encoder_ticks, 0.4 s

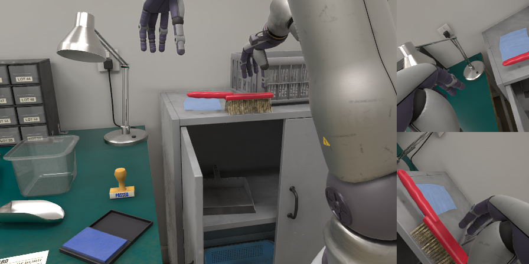R joints -33 29 113 -89 50 96, 570 -69 1019, 19 -23 -95, 97 -8 22, 73, tips 17 8 137, 27 98 138, 5 97 138, -16 98 134. L joints -19 9 98 -38 48 32, 517 241 1121, 0 0 -100, -100 0 0, 106, tips 17 12 136, 28 -115 137, 5 -116 138, -18 -116 134. Camera -154 553 1157, 82 -48 -31, -51 -86 -1
1672,2383,3328,1036,2620,3144,73,17,8,137,27,98,138,5,97,138,-16,98,134,1829,2149,3163,1612,2589,2417,106,17,12,136,28,-115,137,5,-116,138,-18,-116,134

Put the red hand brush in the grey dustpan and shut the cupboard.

1709,2496,3239,908,2674,3240,76,17,5,137,27,97,138,5,98,138,-16,98,134,1829,2149,3162,1614,2589,2415,106,17,12,136,28,-115,137,5,-116,138,-18,-116,134
